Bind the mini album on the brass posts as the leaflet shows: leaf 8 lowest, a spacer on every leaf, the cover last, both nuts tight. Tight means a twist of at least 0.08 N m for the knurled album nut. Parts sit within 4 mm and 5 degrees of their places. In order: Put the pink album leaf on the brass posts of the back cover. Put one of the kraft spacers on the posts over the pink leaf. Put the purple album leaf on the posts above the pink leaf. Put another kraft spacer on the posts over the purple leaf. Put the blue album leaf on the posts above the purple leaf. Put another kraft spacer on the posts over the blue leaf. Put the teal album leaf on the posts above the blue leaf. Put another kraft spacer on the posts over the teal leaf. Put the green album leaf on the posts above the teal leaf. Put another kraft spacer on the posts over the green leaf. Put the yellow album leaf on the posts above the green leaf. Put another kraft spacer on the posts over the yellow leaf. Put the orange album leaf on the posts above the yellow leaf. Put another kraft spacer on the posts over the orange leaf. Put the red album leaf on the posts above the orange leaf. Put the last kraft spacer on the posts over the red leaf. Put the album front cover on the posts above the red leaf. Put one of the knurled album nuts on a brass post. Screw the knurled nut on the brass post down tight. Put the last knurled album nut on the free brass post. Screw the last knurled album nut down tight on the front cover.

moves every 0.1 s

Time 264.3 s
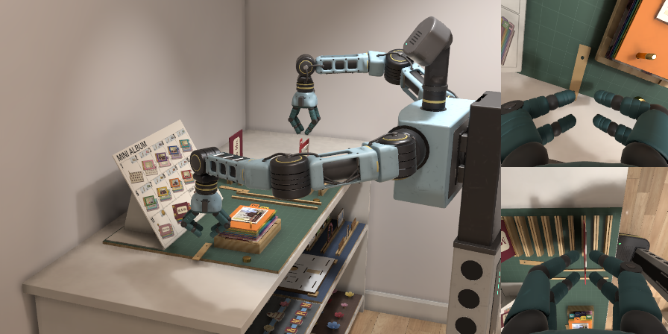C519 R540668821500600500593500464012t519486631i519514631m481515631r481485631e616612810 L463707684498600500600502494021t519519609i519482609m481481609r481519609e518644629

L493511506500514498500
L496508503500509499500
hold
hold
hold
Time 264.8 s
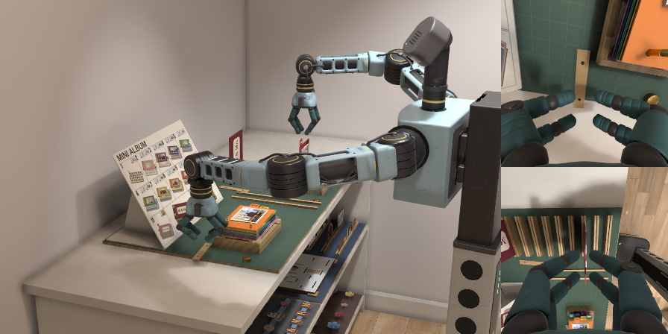C519 R540668821500600500593500464012t519486631i519514631m481515631r481485631e616612810 L461710685501600500598500480021t519519609i519482609m481481609r481519609e517645633

hold
L498505502500505501500
L495512504500510500500
L495522504500510500500
L497527502500507500500
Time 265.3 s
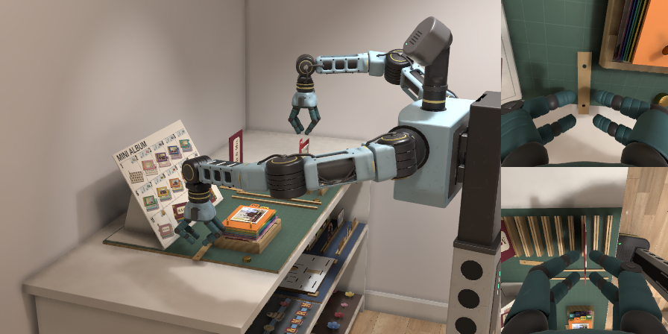C519 R540668821500600500593500464012t519486631i519514631m481515631r481485631e616612810 L459715687501600500596499471021t519519609i519482609m481481609r481519609e516646636

L500526501
L501520500
L501513500500500501500
L501508500
hold
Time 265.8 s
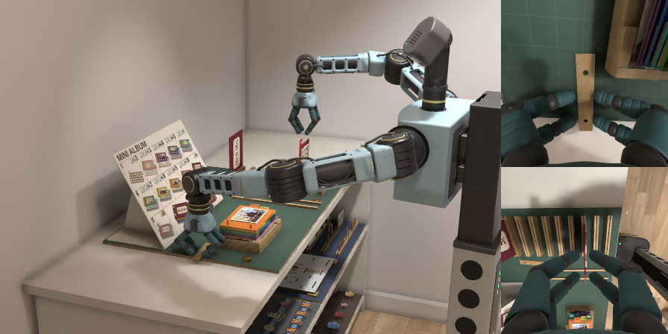C519 R540668821500600500593500464012t519486631i519514631m481515631r481485631e616612810 L459722687500600500595500469021t519519609i519482609m481481609r481519609e516650638

L502502499
hold
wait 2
Lt500495500i500505500m500505500r500495500
hold
Lt500495500i500505500m500505500r500495500
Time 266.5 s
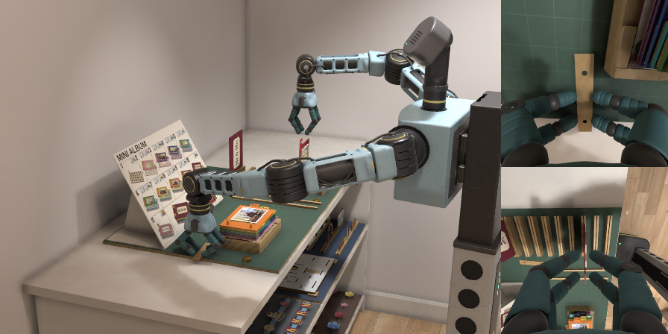C519 R540668821500600500593500464012t519486631i519514631m481515631r481485631e616612810 L459722687500600500595500469014t519515609i519484609m481484609r481516609e516650638

Lt500495500i500505500m500505500r500495500
Lt500499500i500501500m500501500r500499500
Lt500499498i500502498m500502498r500498498
Lt500497498i500504497m500504497r500496497
Lm500504498r500496498
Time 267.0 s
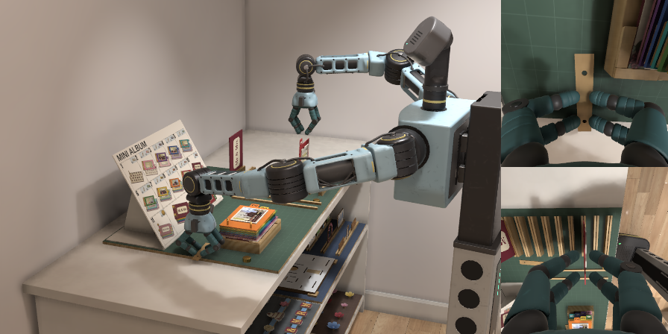C519 R540668821500600500593500464012t519486631i519514631m481515631r481485631e616612810 L459722687500600500595500469010t519513609i519487608m481487608r481513608e516650638

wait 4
R501509499 L501497500
R501519500 L501492500
R501526500 L500486500500498500500
R502526500 L501480500500496500500
R502523500 L504473500501490499500
